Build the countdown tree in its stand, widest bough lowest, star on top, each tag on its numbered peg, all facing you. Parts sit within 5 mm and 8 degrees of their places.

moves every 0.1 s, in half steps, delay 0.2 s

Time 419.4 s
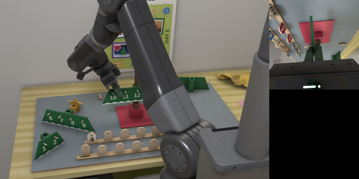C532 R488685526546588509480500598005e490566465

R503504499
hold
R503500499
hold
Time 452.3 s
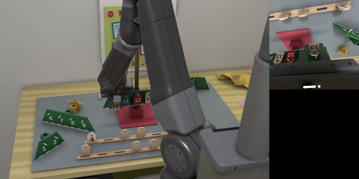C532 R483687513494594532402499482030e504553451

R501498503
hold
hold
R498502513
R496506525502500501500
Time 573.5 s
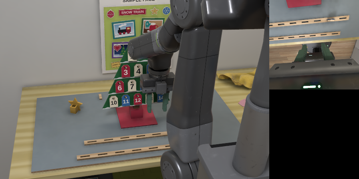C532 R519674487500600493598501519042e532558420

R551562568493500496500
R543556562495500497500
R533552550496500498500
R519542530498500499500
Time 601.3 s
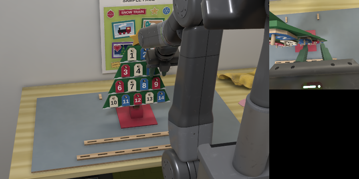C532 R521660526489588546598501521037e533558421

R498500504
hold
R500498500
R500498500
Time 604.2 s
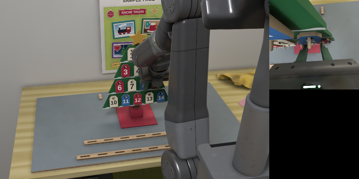C532 R515676526489589545598501522037e528560434

hold
R501498498
R500498496
hold
R500500496
R501500494
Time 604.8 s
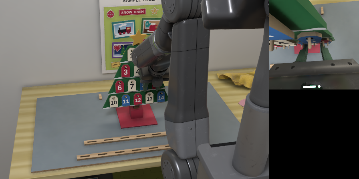C532 R515676526489589545598501522037e528560434

R494500486
R481498479
R457498479
R434498480500502500500
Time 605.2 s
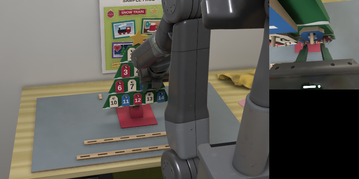C532 R514676524489589545598501522037e528560432

R419500482
R421500483
R439500492
R462500501
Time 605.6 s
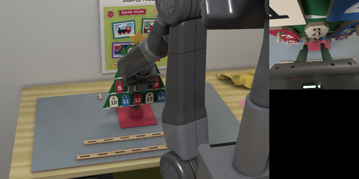C532 R500676520490589545598500521037e525560431

R481500506
R494500508
R499500506
R500500504
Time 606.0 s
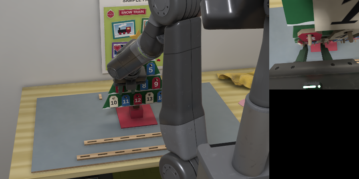C532 R492676520490589545598500521037e522560432

R501498503
hold
hold
hold
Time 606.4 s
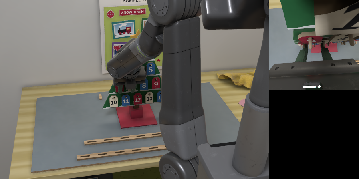C532 R492676521490589545598501521037e522561433

hold
R501500498
R502500496
R503500495
R501498494
R503498490
R504502479
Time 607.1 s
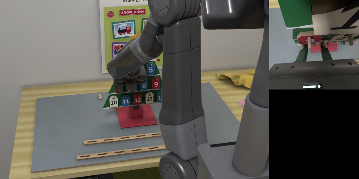C532 R493676521490589545598500521037e522560433

R504510469
R494532472496500498500
R483554485494500499500
R478568496494500499500
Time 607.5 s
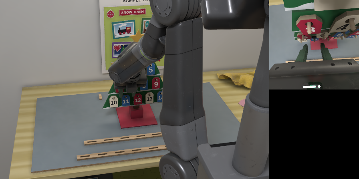C532 R493678516490589545598500521037e523560431

R479564498494498499500
R481542511
R487518522
R494504521
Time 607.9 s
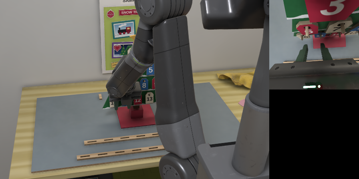C532 R488691515491591540598500521037e515563440

R497498514
R500498509
R502498505
R501498503
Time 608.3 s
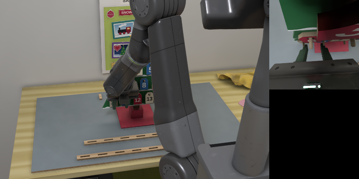C532 R487692519491591540598500522037e512565445

hold
hold
hold
R502498496
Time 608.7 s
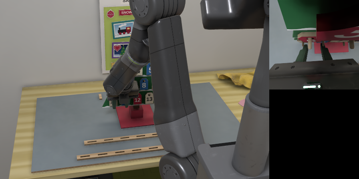C532 R487692520491591540598500522037e512566445

R501498494
R502500492
R503500490
R506500487500502500540
R512498490500504500540
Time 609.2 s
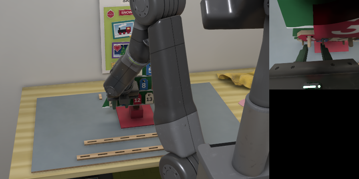C532 R487692519491591540598500522037e512565445

R517498497500504500540
R522500504502504501540
R523500507502506501521
R517500506
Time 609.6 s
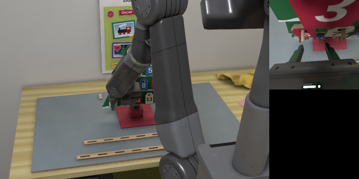C532 R489692518492591541598500520063e513565444

R512498504502502501500
hold
hold
hold
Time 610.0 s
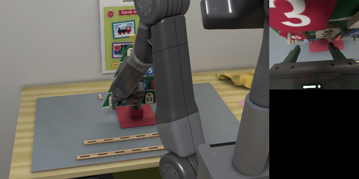C532 R493692519492590542599501517084e514565445

R516500495
R537500489
R563498495498500499500
R583500504
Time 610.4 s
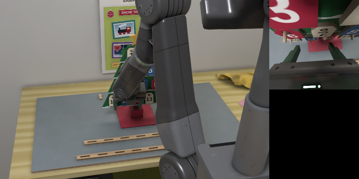C532 R494692519492590542599501517084e515565445

R595500512
R597500515499500497500
R598498518501500498500
R596500519503500499500
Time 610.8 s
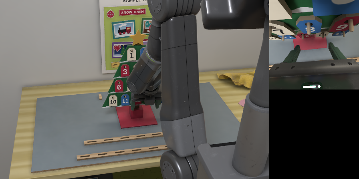C532 R513693520492591541599501517084e521563444

R591498519507498499500
R584498520511498501500
R561496521511500501500
R534498521
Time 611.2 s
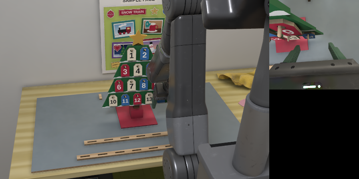C532 R532693524492589544598500518084e529563446

R512500517503500499500
R501500512
R497498510
R497498510
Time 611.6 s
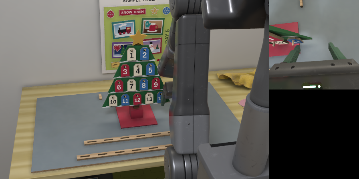C532 R539693528491587548598500518084e532564449

R499500506
R498500504
R498498504
R498498504
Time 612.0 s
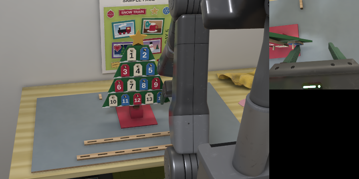C532 R538693530491587548598500518084e532565450

R498500504
hold
R499498502
R499498502
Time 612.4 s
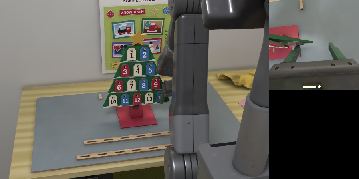C532 R538693531491587548598500518084e532565451

hold
R500500500
hold
hold
hold
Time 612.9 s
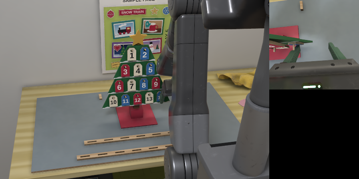C532 R538693531491587548598500518084e532565451

hold
R500498496
hold
R500498496
R501500494
R503500490
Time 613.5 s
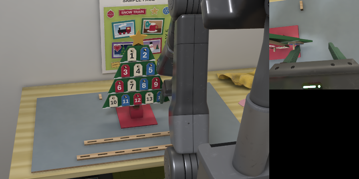C532 R538692531491587548598500518084e532565451

R503498486
R505494467498500499500
R504486448496500500500
R490460444490498497500
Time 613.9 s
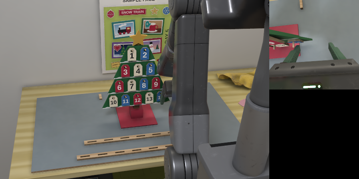C532 R538692529491587548598500518084e532564450

R475432447484498496517
R462412454481500497500
R456402462479500496500
R454398471479500496500
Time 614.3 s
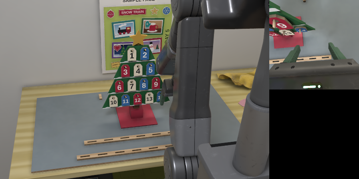C532 R536684519492591542598500519084e532560435

R453396474479500496500
R451396478479498496500
R450396479478498496500
R449396481478500496500
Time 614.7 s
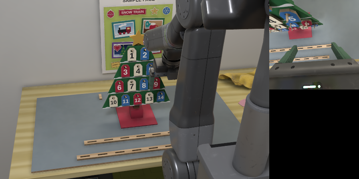C532 R527663512495596528598500518101e534558417

R449396481479500496500
R451398482479498498500
R453404483479498498500
R463426488483498498500
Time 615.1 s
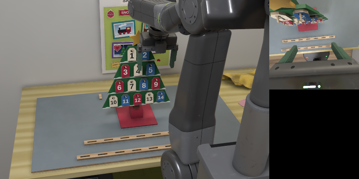C532 R516641507498599513598499519101e536558412

R476450490489500499500
R487474494494500499500
R493488496
R496494500
